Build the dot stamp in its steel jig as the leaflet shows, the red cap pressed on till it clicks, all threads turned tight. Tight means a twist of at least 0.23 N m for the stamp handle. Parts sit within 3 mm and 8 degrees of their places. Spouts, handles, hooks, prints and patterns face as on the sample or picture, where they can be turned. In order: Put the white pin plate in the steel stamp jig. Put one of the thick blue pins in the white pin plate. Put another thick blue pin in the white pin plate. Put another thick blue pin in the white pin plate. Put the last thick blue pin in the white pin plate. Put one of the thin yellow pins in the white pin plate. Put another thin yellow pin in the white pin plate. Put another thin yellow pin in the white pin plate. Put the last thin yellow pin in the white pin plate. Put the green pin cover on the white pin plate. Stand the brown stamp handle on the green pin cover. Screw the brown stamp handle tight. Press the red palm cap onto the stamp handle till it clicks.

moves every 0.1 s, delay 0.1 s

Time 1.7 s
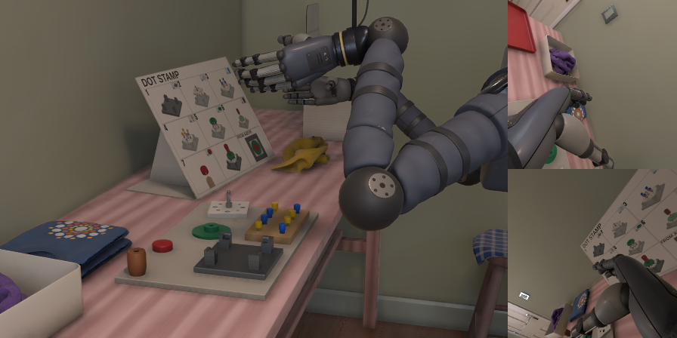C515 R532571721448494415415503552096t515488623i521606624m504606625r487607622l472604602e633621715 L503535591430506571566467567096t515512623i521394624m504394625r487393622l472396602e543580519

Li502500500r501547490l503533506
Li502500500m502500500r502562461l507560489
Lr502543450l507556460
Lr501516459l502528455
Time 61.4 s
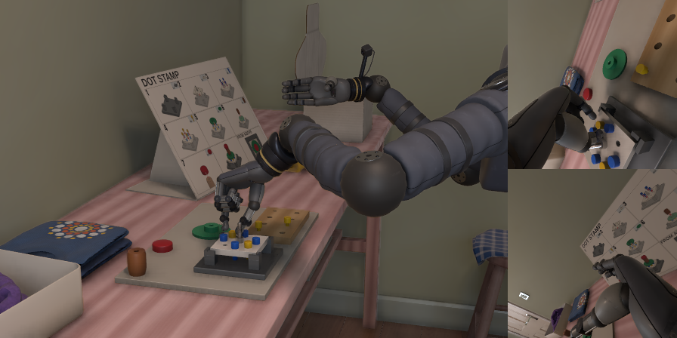C515 R531571721448494415415503552096t515488623i521606624m504606625r487607622l472604602e633621715 L489615594474592470578502437009t515470625i515436625m506457570r490459561l478459557e543572515

L508485511500498500500m500500502r500500502
L516489521500497499500m500500502r500500502
L523494530500496499500m500500502r500500502l501501501e483503528
L528498535499495499500i500501500m500500502
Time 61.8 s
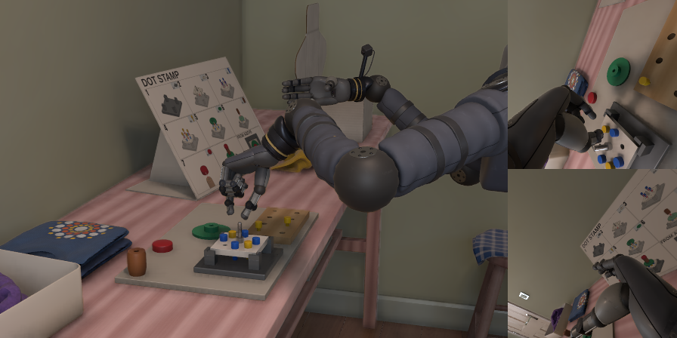C515 R531571721448494415415503552096t515488623i521606624m504606625r487607622l472604602e633621715 L495610600476592470580502440010t515470625i515435625m506457572r490459564l478459558e538573523

L530502537500494499500r500501501
L530506538500494499500r500501501l500501501
L530510537500494499500
L528514534500494499500
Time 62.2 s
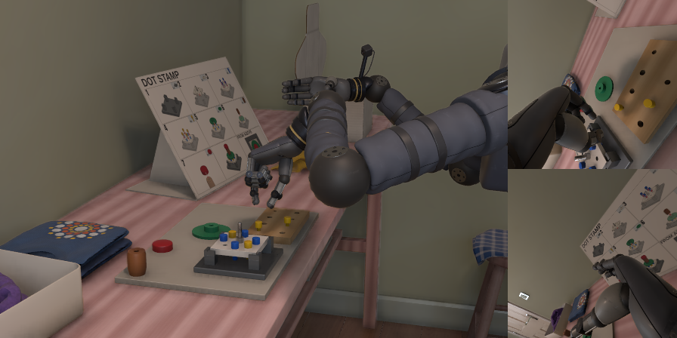C515 R531571721447494415415503552096t515488623i521606624m504606625r487607622l472604602e633621715 L508611617480592468585500447009t515470625i515436625m506457574r490460565l478461559e531579542

L524517530500495499500e495513540
L516520521500496500500e499512528
L509521511e502511513
L504519503
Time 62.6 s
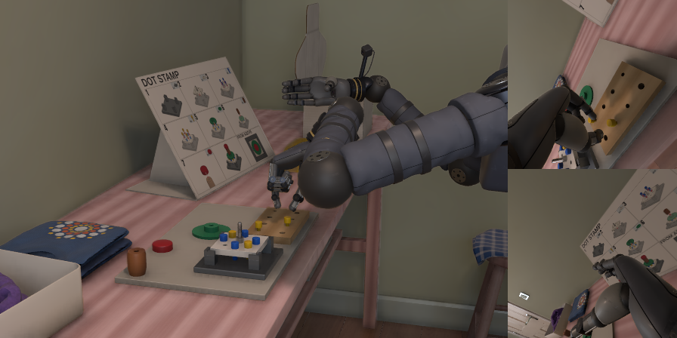C515 R531571721448494415415503552096t515488623i521606624m504606625r487607622l472604602e633621715 L516618628482593467588500453009t515470625i515436625m506457574r490460566l478461560e530583553

L501514500
L500508500
L500502500
hold
